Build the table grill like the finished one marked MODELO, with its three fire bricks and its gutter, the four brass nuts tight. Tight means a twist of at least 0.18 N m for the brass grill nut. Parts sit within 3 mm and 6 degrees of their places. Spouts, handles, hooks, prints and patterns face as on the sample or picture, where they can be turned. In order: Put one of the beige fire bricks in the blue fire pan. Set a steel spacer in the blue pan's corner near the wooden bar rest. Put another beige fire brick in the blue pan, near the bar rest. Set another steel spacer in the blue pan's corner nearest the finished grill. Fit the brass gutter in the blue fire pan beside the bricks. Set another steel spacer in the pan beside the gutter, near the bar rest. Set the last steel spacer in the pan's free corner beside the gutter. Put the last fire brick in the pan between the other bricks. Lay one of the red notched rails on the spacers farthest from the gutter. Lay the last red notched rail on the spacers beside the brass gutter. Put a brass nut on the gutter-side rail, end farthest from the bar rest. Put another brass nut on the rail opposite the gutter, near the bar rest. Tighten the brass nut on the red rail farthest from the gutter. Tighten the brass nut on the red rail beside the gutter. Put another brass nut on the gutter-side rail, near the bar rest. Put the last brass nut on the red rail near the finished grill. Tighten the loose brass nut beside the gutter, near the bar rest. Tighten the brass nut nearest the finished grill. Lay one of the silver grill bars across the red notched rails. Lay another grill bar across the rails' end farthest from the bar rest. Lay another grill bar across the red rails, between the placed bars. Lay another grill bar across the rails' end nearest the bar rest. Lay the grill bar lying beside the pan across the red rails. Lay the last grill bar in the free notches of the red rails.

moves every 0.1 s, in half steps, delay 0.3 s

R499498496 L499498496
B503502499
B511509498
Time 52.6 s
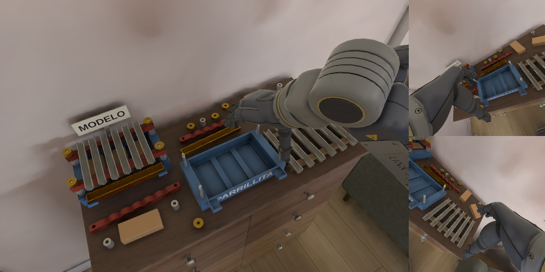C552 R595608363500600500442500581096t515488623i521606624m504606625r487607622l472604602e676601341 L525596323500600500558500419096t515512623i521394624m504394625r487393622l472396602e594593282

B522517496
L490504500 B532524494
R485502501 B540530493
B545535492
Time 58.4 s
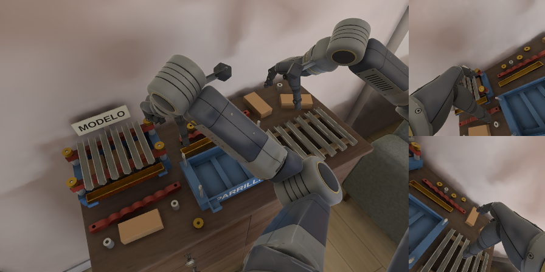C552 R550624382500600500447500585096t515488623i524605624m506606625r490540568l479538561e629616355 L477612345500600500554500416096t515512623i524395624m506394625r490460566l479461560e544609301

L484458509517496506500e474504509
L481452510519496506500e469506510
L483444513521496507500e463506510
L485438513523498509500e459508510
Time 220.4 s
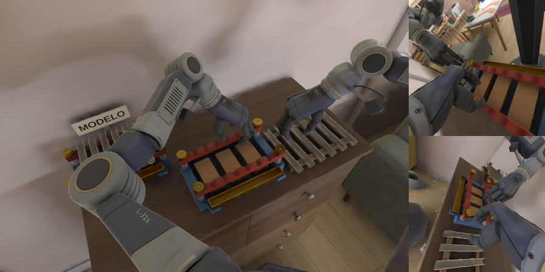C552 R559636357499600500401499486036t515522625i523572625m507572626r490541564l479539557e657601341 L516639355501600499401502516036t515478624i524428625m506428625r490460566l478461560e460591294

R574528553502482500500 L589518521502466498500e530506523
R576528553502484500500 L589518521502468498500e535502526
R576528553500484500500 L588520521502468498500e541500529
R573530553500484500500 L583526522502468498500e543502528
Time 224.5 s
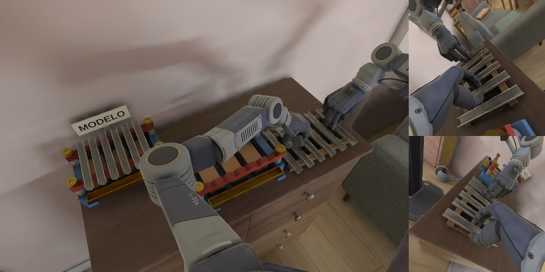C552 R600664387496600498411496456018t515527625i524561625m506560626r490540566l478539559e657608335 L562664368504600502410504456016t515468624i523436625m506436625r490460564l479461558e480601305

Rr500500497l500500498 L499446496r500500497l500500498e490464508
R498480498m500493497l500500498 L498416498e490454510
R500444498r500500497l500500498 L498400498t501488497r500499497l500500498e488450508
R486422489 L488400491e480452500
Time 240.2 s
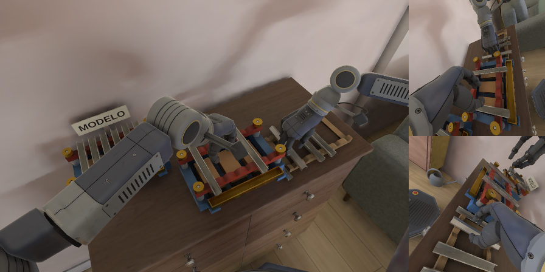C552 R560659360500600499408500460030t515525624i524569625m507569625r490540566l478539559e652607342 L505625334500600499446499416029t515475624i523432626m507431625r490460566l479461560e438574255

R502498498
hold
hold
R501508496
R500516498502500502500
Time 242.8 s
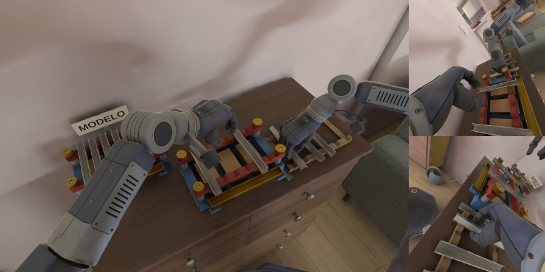C552 R560665360499600500408499460016t515531624i524562625m506562625r490540565l479540558e652611340 L507618342522595524436533430029t515475624i523432626m507431625r490460566l479461560e439593248

R494454501485502530500r500500497l500500498 L503484513514510485500
R491460502485502533500 L503484513514510485500
R491462502487502534500r500500497l500501498 L503486513514510485500
R491462502485502533500 L503486513514512485500
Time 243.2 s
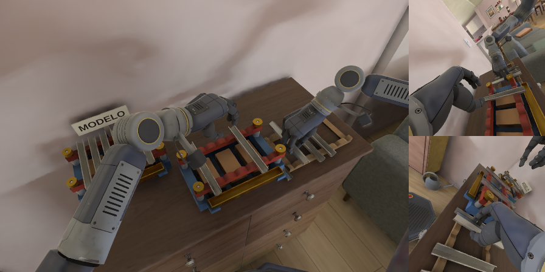C552 R559656360490599496409489460015t515532624i524561625m507562625r491540561l479540555e654610338 L508614346534589531434546441029t515475624i523432626m507431625r490460566l479461560e442602248

R489462502485502533500 L501486513512512484500
R489464502487504532500r499501498l500501498e489528477 L501486513512510484500
R490464500487504532500e486528479 L503486513512510484500
R490464500487502534500e481532482 L503484513512512484500
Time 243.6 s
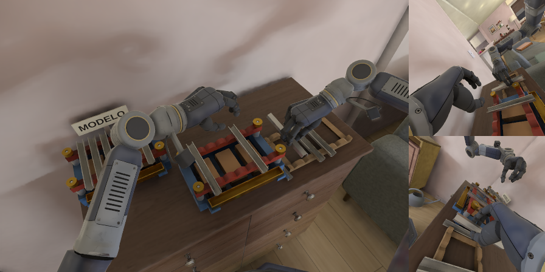C552 R557649360468594487414465464015t515532624i524561625m507562625r491540559l479541553e653618331 L509611349546581536436558450029t515475624i523432626m507431625r490460566l479461560e446611251

R489464502487502534500r500502499e477532483 L503486513512512484500
R487464501487502534500e475530484 L503486515510510484500
R488464499487502534500 L503486515510510482500
R488466499487502534500 L503486513510510482500
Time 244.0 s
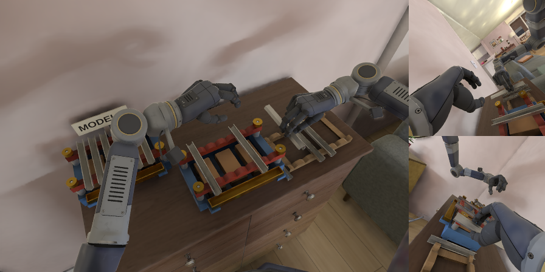C552 R553639361442578478427438471015t515531624i524561625m507562625r490541557l478542551e650625326 L510607353560570538441571462029t515475624i523432626m507431625r490460566l479461560e451617255

R488466499487502534500 L503486513510510484500
R488466499487502534500 L503486515510512484500
R488466499489502532500e472524488 L503486515508512481500
R486464499489502532500e472522490 L503486515508510481500
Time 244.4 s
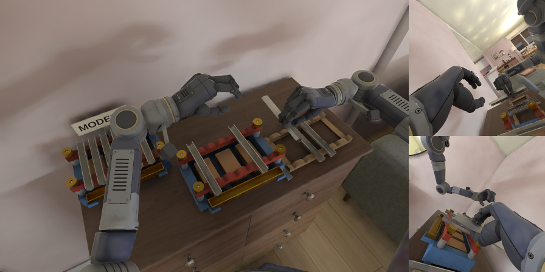C552 R550630361423558472446418480015t515531624i524561625m507562625r490542556l478542551e644632322 L511604357572558538449581473029t515475624i523432626m507431625r490460566l479461560e456621261

R486464499488502534500 L503486513508510481500
R486466497488502534500e449532481 L503486513508510481500
R486466497488504534500e443532478 L503486515508510481500e528504539
R486466499487504534500e441530479 L503486515506512481500e535506545
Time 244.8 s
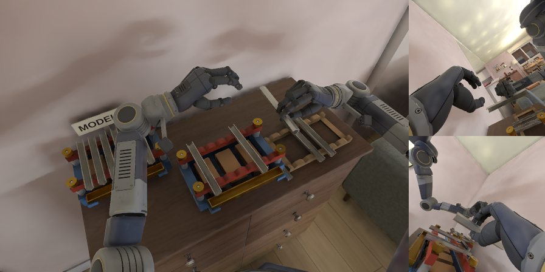C552 R546622362411534469468406489015t515531624i524561625m507562625r490542556l478542551e637638319 L512600360582545535458589483029t515475624i523432626m507431625r490460566l479461560e460623268

R486466499488502534500e444524484 L509488514506510483500e538506543
R484466499488502534500e447518489 L532500515504506491500e542514534
R484466497488502534500e457512491 L550510515e538516523
R484466497488502534500e460510493 L548512513
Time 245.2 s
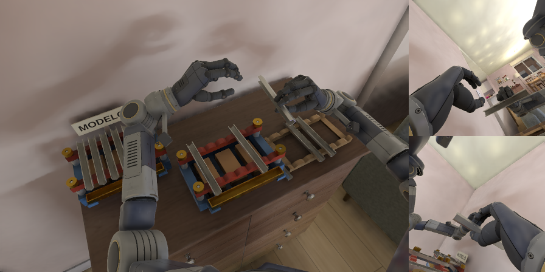C552 R543613362405506470494400498015t516531624i524561625m507561625r490542556l478542551e625645314 L513597364591530529471595491029t515475624i523432626m507431625r490460566l479461560e466624276

R486468499491504533500e464508496 L533508507
R490480498493502521500 L518504502
hold
hold
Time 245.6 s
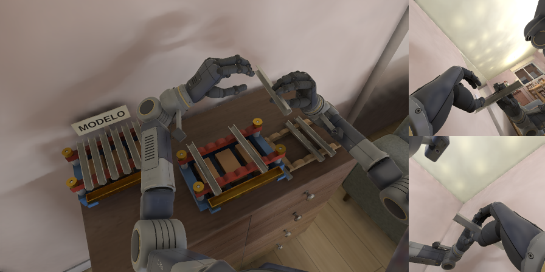C552 R540605362407478471521402507015t516531624i524561625m507561625r490542556l478542551e615648311 L522598368593526527475597493029t515475624i523432626m507431625r490460566l479461560e473626281

hold
hold
R501498496
hold
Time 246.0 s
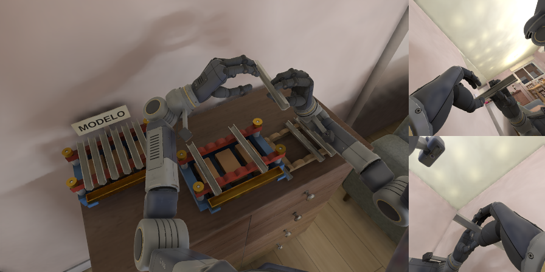C552 R538602363409469473530405509015t516531624i524561625m507561625r490542556l478542551e612649311 L524599368593526527475597493029t515475624i523432626m507431625r490460566l479461560e474627282

hold
hold
hold
R501498494 L503500497
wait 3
L510502500498502500500
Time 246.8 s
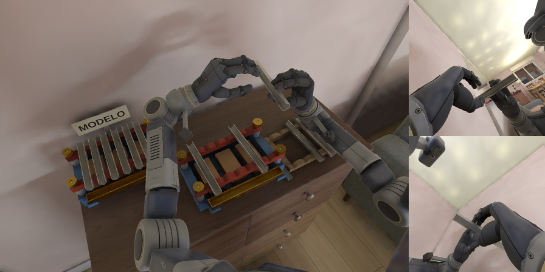C552 R538602362409469473530405509015t516531624i524561625m507561625r490542556l478542551e612649311 L524599368593526527475597493029t515475624i523432626m507431625r490460566l479461560e474627282

L520506502497502497500
L524506503497502497500
L524506503498502500500
L524506503
L522506503
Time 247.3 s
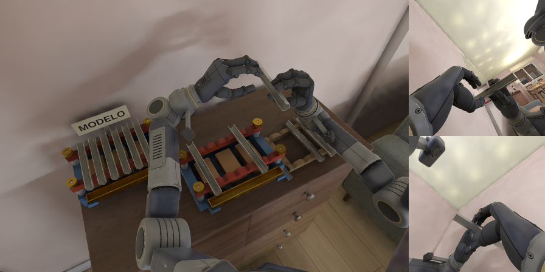C552 R538602362409469473530405509015t516531624i524561625m507561625r490542556l478542551e612649310 L526600369593526526476597492029t515475624i523432626m507431625r490460566l479461560e475627282

L520504502
L518504502
hold
L503500497
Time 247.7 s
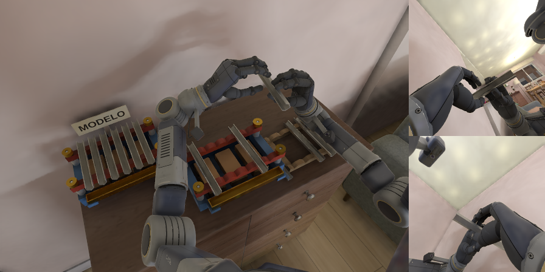C552 R538602362409469473530405509015t516531624i524561625m507561625r490542556l478542551e612649311 L531601370593526525476597491029t515475624i523432626m507431625r490460566l479461560e478628284

Rt501518494m499492497r500501500
hold
Lt500496500i500505500m500504500
L500498498m500505500
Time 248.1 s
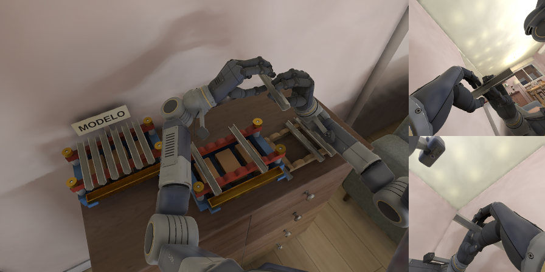C552 R539602362409469473530405509015t516531624i524561625m507561625r490542556l478542551e612649311 L534602371593526525476597491029t515475624i523432626m507431625r490460566l479461560e479628284

L500496498t500496500i500505500
Lt500497500i500506500m500505500
Lt500497500i500505500m500505500
Lt500497500i500506500m500505500
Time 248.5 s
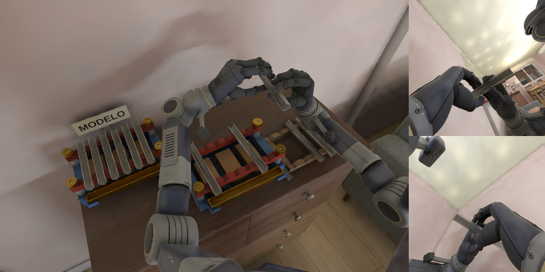C552 R538602362409469473530405509015t516531624i524561625m507561625r490543556l478542551e612649311 L534602371593526525476597491022t515472624i523436626m507435625r490460566l479461560e479628284

Lt500501500i500500499m500502500
Lt500494499i500504499m500502499r500499499l500500499
Lt501488497i499507498m499504498r500500497l500500497
Lt501483495i499509497m499506497l501500497
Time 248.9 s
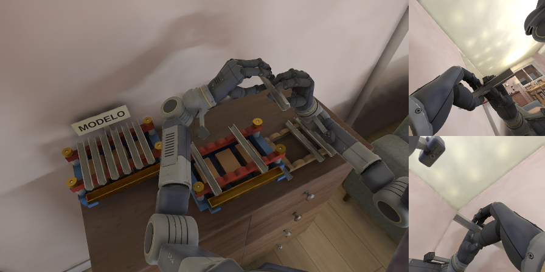C552 R538602362409469473530405509015t516531624i524561625m507561625r490543556l478542551e612649311 L534602371593526525476597491017t515472625i524439626m507439626r490460566l479461560e479628284

Li498509497r500500497
Rt500514496i498492497m499494498 Lt501484495i498510497m500508497r500500497l501499497
Rt500505499i499497499m500498499 Lr500500497
Rt500499500i500501500m500501500 Lr500500497
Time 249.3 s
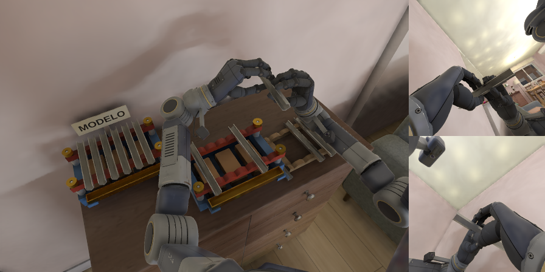C552 R538602362409469473530405509015t516531624i524561625m507561625r490543556l478542551e612649310 L534602371593526525476597491015t515470624i524440626m506439625r490460564l479461557e479628284

Rt500498500i501503500m500502500 Lr500500497l500500498
Rt500497500i501504500m500504500
Rt500497500i500505500m500505500 Lr500499497l500500498
Rt500495500i500506500m500506500r500498503l500498504
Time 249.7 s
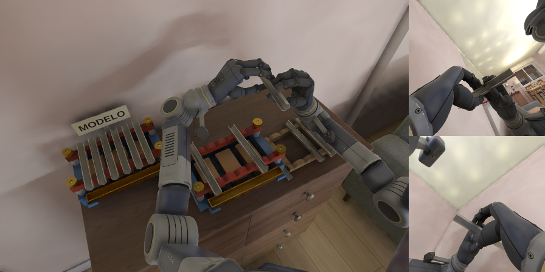C552 R539602362409469473530405509018t515529624i524562625m506562625r490543556l478542551e612649310 L534602371593526525476597491015t515470624i524440626m507440625r491460560l479460554e479628284

Rr500497504l500499503
Rt500498500r500499505l501498506 Lr499499499l500499499
Rr500499503
Ri499500500m500501500l500500503
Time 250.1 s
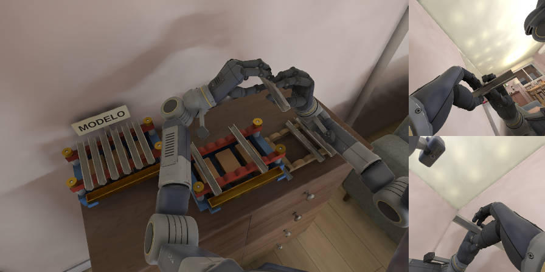C552 R538602362409469473530405509028t515525624i524568625m506568625r490542558l478541553e612649311 L534602371593526525476597491015t515470624i524441626m507440625r491459557l479460552e479628284

Rr500500502l500500502 Lt502483495r500498499l500499499
Rr500500502l500500502
hold
Rr500500502
Rr500500502
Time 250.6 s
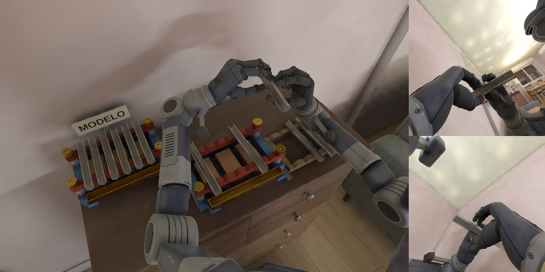C552 R538602362409469473530405509031t515524624i524570625m506570625r490541562l478540558e612649311 L534602371593526525476597491015t515470624i524441626m507440625r490458556l478459551e479628284

R504500499
R522506503r500500502
R539512508
R550516513
R550516513
R531510507
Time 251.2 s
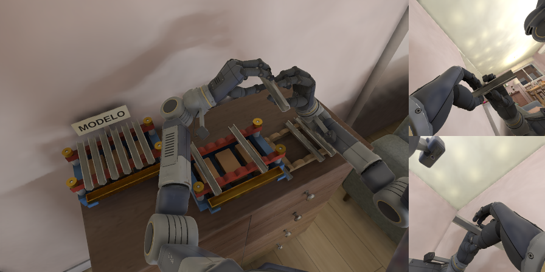C552 R540603363409469473530405509031t515524624i523570625m506570625r490540565l479539559e612649310 L534602371593526525476597491015t515470624i524441626m507440625r490457556l478458551e479628284

hold
Lt503483495
hold
hold
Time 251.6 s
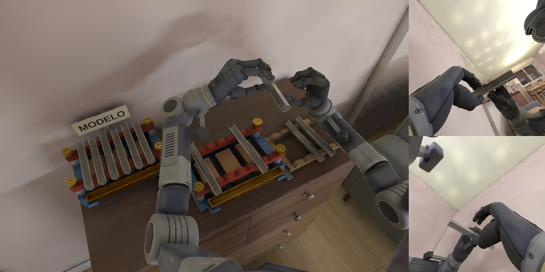C552 R550606366409469473530405509031t515524624i523570625m506570625r490540566l479539559e612649309 L534602371593526525476597491015t515470624i524441626m507440625r490457556l478458551e479628284

hold
hold
Re486502499
Re475504494
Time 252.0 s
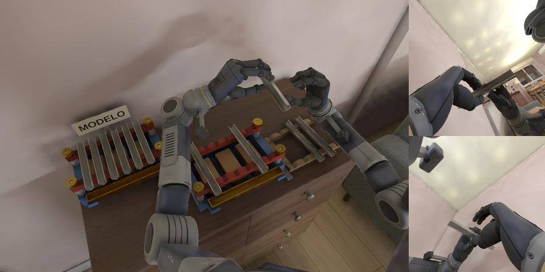C552 R550606366409469473530405509031t515524624i523570625m506570625r490540566l479539559e612649309 L534602371593526525476597491015t515470624i524441626m507440625r490457556l478458551e479628284

Re475504494
Re476502497
Re478502497
Re480502498
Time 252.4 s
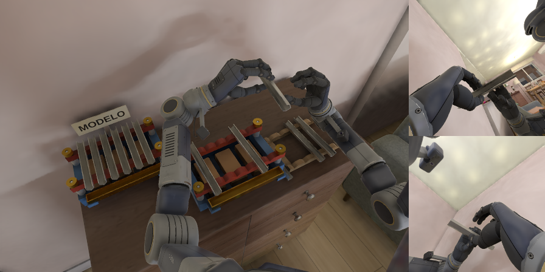C552 R550606366409469473530405509031t515524624i523570625m506570625r490540566l479539559e610650308 L534602371593526525476597491015t515470624i524441626m507440625r490457556l478458551e479628284

Re482502498
Re482500498
Re482500500
hold
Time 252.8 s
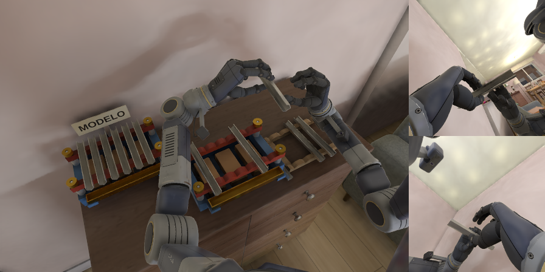C552 R550606366409469473530405509031t515524624i523570625m506570625r490540566l479539559e605650307 L534602371593526525476597491015t515470624i524441626m507440625r490457556l478458551e479628284

Re484500501
Re478500499
hold
Re482500500
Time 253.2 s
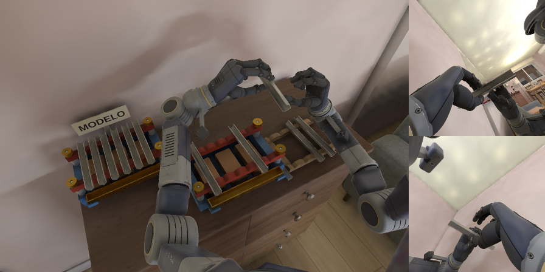C552 R550606366409469473530405509031t515524624i523570625m506570625r490540566l479539559e601650306 L534602371593526525476597491015t515470624i524441626m507440625r490457556l478458551e479628284

hold
Re479498502
Re475498501
Re475498501
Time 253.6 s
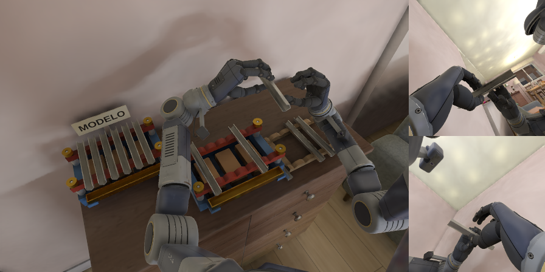C552 R550606366409468473530405509031t515524624i523570625m506570625r490540566l479539559e597650305 L534602371593526525476597491015t515470624i524441626m507440625r490457556l478458551e479628284

Re477498501
Re475496503
Re473496502
Re471494504
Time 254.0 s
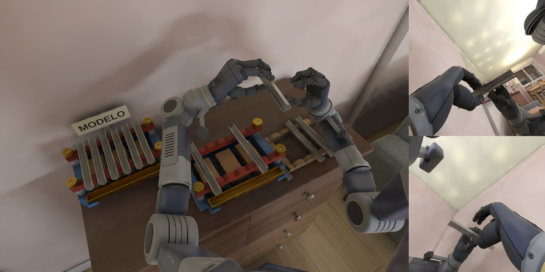C552 R550606366409469473530405509031t515524624i523570625m506570625r490540566l479539559e593650305 L534602371593526525476597491015t515470624i524441626m507440625r490457556l478458551e479628284

Re467494503
Re462492504
Re460490506
Re455486509
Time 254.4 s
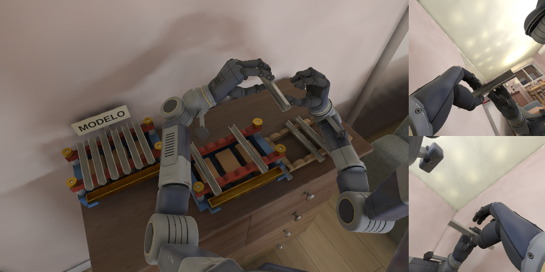C552 R550606366409468473530405509031t515524624i523570625m506570625r490540566l479539559e587649305 L534602371593526525476597491015t515470624i524440626m507440625r490457556l478458551e479628284

Re459486508
hold
hold
hold
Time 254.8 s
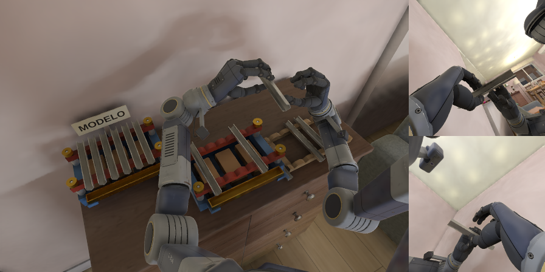C552 R550606366409468473530405509031t515524624i523570625m506570625r490540566l479539559e579647305 L534602371593526525476597491015t515470624i524441626m507440625r490457556l478458551e479628284

R510512502506498483500t500503500i500497500m500497500e513502517 L490508488496498511500
R516526503511498468500t500504499i500499500m500499500r500500499e526506532 L478518477493496523500
R520532504512498466500t500502500i500498500m500498500e530504533 L473522474492496527500
R518530502512496466500t500505499i500498500m500499500e528502533 L475522474492496527500
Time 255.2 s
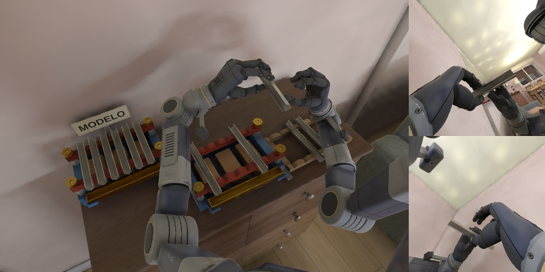C552 R550606366409470472529405509031t515524624i523570625m506570625r490540566l479539559e576646306 L533602370593527525475596490015t515470624i524440626m507440625r490457556l478458551e479628284

R516530503512496464500t500500501i500499500e536502532 L474520476492496527500
R516530503514496464500t500504500i500498500m500498500e551504527 L474522476492498527500
R516530503513496466500t500498500i500501500m500500501r500500501e560504523 L474522476492498527500e465482480
R516530503513498466500t500498500e561502521 L475522474490496527500
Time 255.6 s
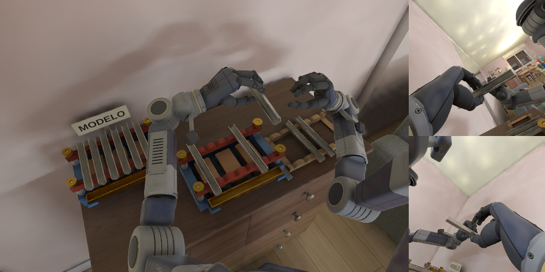C552 R554614367405498469502400500024t515528624i523567625m506568625r490540566l479539559e583647312 L527608365585547526456588484015t515470624i524440626m507440625r490457556l478458551e472628278

R516530503514498464500i500501500e559500521 L475522474490496527500
R516530503514496464500e555496522 L476522476490496527500
R514530503514496464500e549494521 L476522476490496527500
R514530503513496466500e545492518 L476524476490496527500
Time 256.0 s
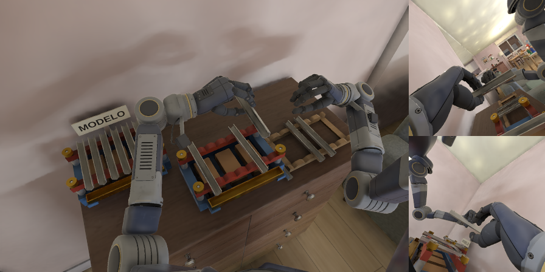C552 R557623368409527468475404490025t515527624i523567625m506567626r490540566l479539559e595648317 L521614360572565524440576477015t515470624i524440626m507440625r490457556l478458551e465625273

R514530501513496466500e541490517 L476524476490498527500
R514532501514496464500e537490516 L476524476490498527500
R512530503516496465500e533490517 L476524476490496527500
R512530503515496467500e529490517 L476524476490496527500
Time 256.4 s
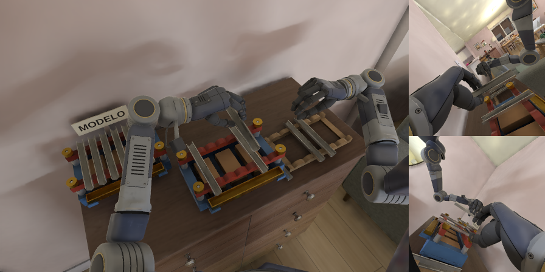C552 R561631369421553469450415480026t515526624i523567625m506568626r490540566l479539559e606647321 L515620356557580521426560470015t515470624i524440626m507440625r490457556l478458551e459622269

R512532501515496467500e524490513 L478524477488496526500
R512532501515496467500e522490511 L478524477488496526500
R512530503515498467500e527490510 L478524477490496527500
R510530502517498467500e532488511 L476526476490496527500
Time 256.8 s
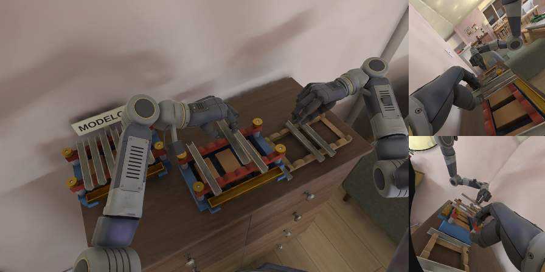C552 R564639370440575474431434470026t515526624i523567625m506568626r490540566l479539559e614645324 L509627351538591516417541463015t515470624i524440626m507440625r490457556l478458551e454618266

R510532500518496465500e537486510 L478528479488498526500
R510534500518496465500e539482510 L480528479488498526500
R510534500517496467500e541480511 L485524484489496520500
R510534500517496469500e538480512 L490522488493496515500
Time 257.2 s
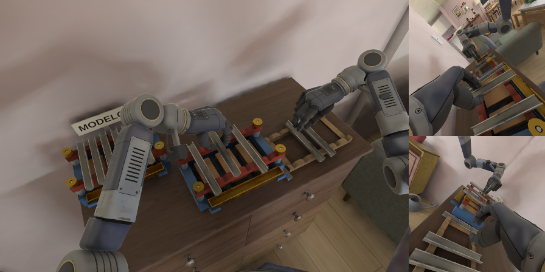C552 R567646371459589482419455463026t515526624i523567625m506568626r490540566l479539559e620643326 L504632347521597510412523459015t516470624i524440626m507440625r490457556l478458551e451613263

R508534500514498472500e532480511 L495514493496500509500
R504530499511498476500e525482509
R502516498507498487500e513490507 L500500498500500500500
R500504498
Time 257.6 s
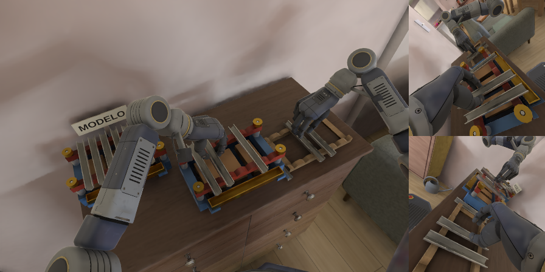C552 R570656372487599494411486456026t515526624i523567625m506568626r490540566l479539559e629639328 L499639343504600502411505455015t516470624i524440626m507440625r490457556l478458551e449610263

hold
R501498496
R501500496
R500506498 L502502500497500495500
R500512498 L504508501495500493500
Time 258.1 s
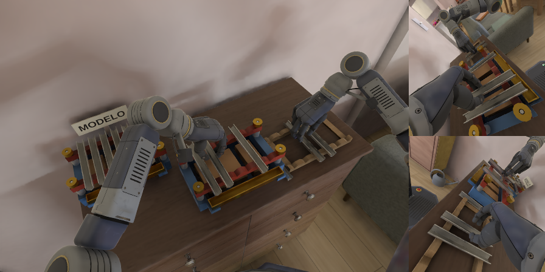C552 R571659373496600498411495455026t515526624i523567625m506568626r490540566l479539559e632637329 L499639343504600502411504456015t516470624i524440626m507440625r490457556l478458551e448609263

R500516498 L504512501
R500516498 L502512498
R501514496 L501508496
R501510496 L499504496
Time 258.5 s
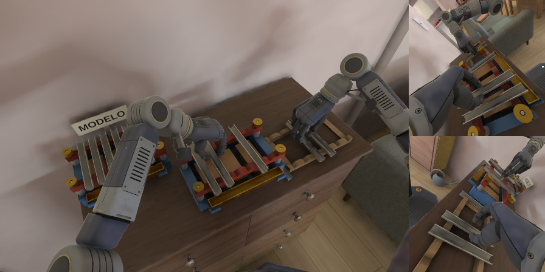C552 R571661373495600498411495455026t515526624i523567625m506568626r490540566l479539559e632637328 L500640344507600500411506455015t516470624i524440626m507440625r490457556l478458551e449610264

hold
hold
hold
hold
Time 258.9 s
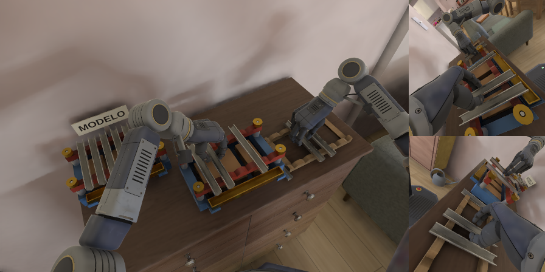C552 R571664372495600498411495455026t515526624i523567625m506568626r490540566l479539559e631638326 L500642343507600500411506456015t516470624i524440626m507440625r490457556l478458551e450611264

hold
R500498500 L500498498
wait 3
R501502496t500505500i500496500m500494499 L500500498t502491498i499505499m500503499
R501504496 Lt501500500i500501500m500501500
